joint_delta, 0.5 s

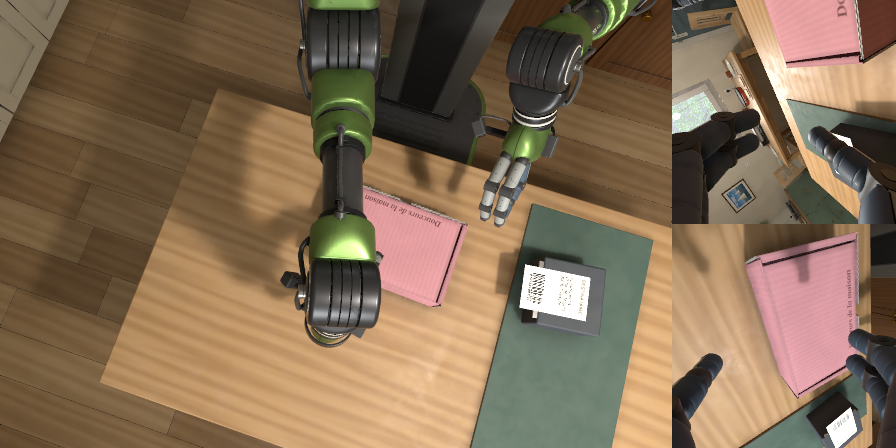R joints -18 41 67 -7 -94 -151, 639 -25 172, -40 10 -91, -89 19 41, 105, tips 0 -61 146, 12 61 147, -12 60 147. L joints -25 -19 137 -27 -104 -1, 457 159 191, 87 3 -49, -45 45 -77, 40, tips 0 29 146, 12 -28 146, -12 -28 147. Torso joints 731. Base. Camera 693 -31 933, -18 -6 -98, -31 95 0

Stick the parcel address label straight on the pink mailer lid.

R500500500500500500501t500500500i500500500m500500500 L507606387510460896501t500500500i500500500m500500500 B500500500
